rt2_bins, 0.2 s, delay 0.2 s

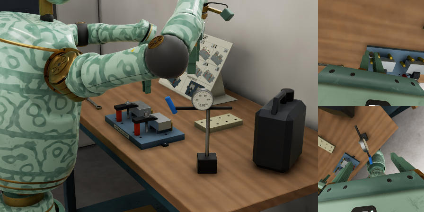R 397 -334 333, -1 0 -100, -61 -79 0, 110. L 513 153 96, 2 0 -100, -11 -99 0, 13. Base. Camera -329 -1454 716, 45 82 -35, 87 -49 -1

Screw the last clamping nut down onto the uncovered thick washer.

0 128 128 128 128 128 128 0 101 112 132 128 128 135 255 128 128 128
